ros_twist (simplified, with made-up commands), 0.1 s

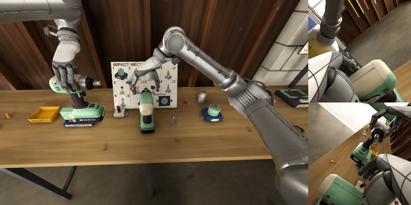R 588 18 1174, 0 0 -100, -3 100 0, 87, tips 10 0 134, 25 103 135, 6 102 135, -11 104 131. L 558 295 1234, 0 0 -100, 100 3 0, 55, tips 13 -15 134, 26 -85 135, 7 -86 136, -11 -86 131. Base. Camera 144 -1 1486, 75 -3 -66, -4 -100 0

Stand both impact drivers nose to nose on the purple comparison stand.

right_twist: {linear: {x: 0.000, y: 0.000, z: 0.000}, angular: {x: 0.00, y: 0.00, z: 0.00}}
right_gripper: {position: 0.087}
right_thumb: {thumb_x: 0.000, thumb_y: 0.000, thumb_z: 0.000}
right_index: {index_x: 0.000, index_y: 0.000, index_z: 0.000}
right_middle: {middle_x: 0.000, middle_y: 0.000, middle_z: 0.000}
right_ring: {ring_x: 0.000, ring_y: -0.017, ring_z: 0.000}
left_twist: {linear: {x: 0.000, y: 0.000, z: 0.000}, angular: {x: 0.00, y: 0.00, z: 0.00}}
left_gripper: {position: 0.040}
left_thumb: {thumb_x: 0.000, thumb_y: 0.000, thumb_z: 0.000}
left_index: {index_x: 0.000, index_y: 0.000, index_z: 0.000}
left_middle: {middle_x: 0.000, middle_y: 0.000, middle_z: 0.000}
left_ring: {ring_x: 0.000, ring_y: 0.000, ring_z: 0.000}
cmd_vel: {linear: {x: 0.000, y: 0.000}, angular: {z: 0.00}}
